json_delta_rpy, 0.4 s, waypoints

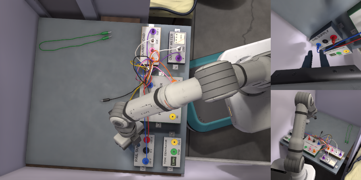R 588 139 141, -3 56 -83, -86 -44 -27, 21. Base. Camera 551 51 1427, -2 -9 -100, -96 27 -1

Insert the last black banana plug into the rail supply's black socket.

{"arm": {"position": {"x": 7.8, "y": -65.7, "z": 15.8}, "rotation": {"roll": -13.5, "pitch": -22.4, "yaw": 5.0}}}
